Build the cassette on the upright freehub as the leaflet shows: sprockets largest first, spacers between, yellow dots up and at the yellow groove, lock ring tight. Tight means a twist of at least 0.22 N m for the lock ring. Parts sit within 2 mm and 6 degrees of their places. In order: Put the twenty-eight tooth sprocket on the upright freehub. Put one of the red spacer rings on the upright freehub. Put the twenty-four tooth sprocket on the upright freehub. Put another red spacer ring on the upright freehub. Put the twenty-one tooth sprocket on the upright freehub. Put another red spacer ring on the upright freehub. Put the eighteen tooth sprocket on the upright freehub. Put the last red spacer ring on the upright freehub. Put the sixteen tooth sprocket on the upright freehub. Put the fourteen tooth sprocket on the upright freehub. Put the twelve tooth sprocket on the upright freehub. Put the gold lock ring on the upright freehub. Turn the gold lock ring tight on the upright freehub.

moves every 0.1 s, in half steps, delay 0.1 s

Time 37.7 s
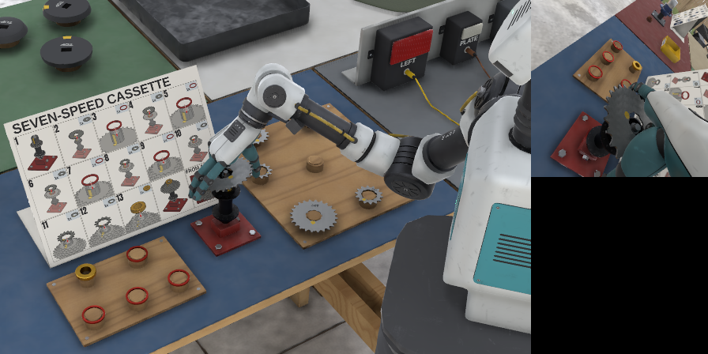C540 R494788585502600503418503444096t514489623i526639602m503638614r490540565l479539560e581763569

Rt506492497i499498502m500499501
Rt505499499i499497503m500496503
hold
hold
Ri501499501m499498502
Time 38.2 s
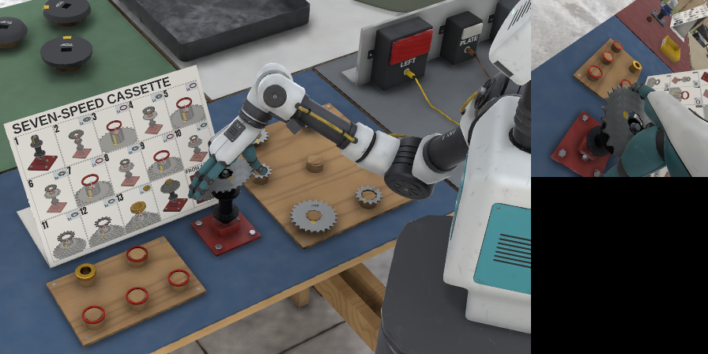C540 R494788585502600503417503444096t521479619i525639602m504638614r491541566l479539560e581763569

Rm499496504
Rt499504502i502499502m499495505
Ri502498503m500493505
Rm501492505
R503502497i500497502m501494503
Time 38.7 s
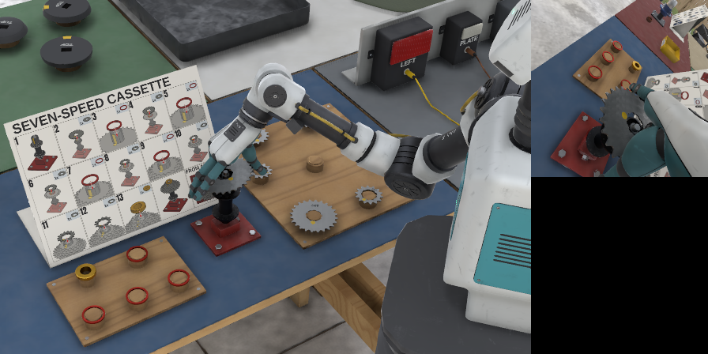C540 R494788585502600503417503444096t520479619i527639603m503636617r491540565l479539560e581763569

R503490497
R503470497
R501448498t501501501i499504496m500506496
R501438498t501500500i499504496m500506496
R501440498i499504496
